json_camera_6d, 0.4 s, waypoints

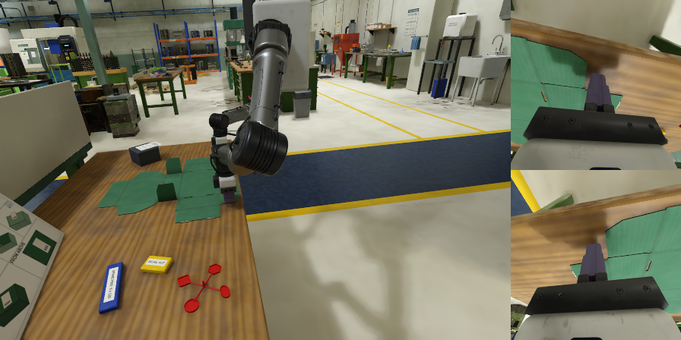R -163 -77 1362, 6 90 43, 16 41 -90, 0. L -93 104 973, 6 90 43, 15 41 -90, 0. Base. Camera 1332, -6 -90 -43
{"right": {"position": [-0.163, -0.077, 1.362], "rotation": [0.985, -0.118, 0.122, 0.161, 0.413, -0.897], "gripper": 0.000}, "left": {"position": [-0.093, 0.104, 0.973], "rotation": [0.986, -0.118, 0.116, 0.155, 0.413, -0.897], "gripper": 0.000}, "base": [0.000, 0.000, 0.000]}

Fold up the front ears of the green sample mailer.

{"right": {"position": [-0.162, -0.060, 1.368], "rotation": [0.986, -0.116, 0.123, 0.160, 0.412, -0.897], "gripper": 0.000}, "left": {"position": [-0.093, 0.119, 0.981], "rotation": [0.986, -0.118, 0.116, 0.155, 0.414, -0.897], "gripper": 0.000}, "base": [0.000, 0.000, 0.000]}
